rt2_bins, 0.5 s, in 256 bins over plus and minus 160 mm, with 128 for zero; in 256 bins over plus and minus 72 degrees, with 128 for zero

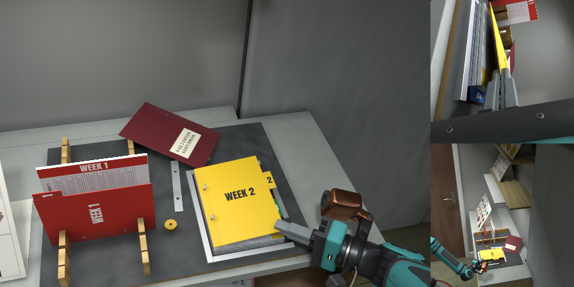R 439 -350 858, 98 14 -10, 9 8 99, 0. Base. Camera 294 137 1572, 38 -59 -71, -81 -58 5

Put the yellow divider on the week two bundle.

0 127 128 127 128 128 128 255 128 128 128
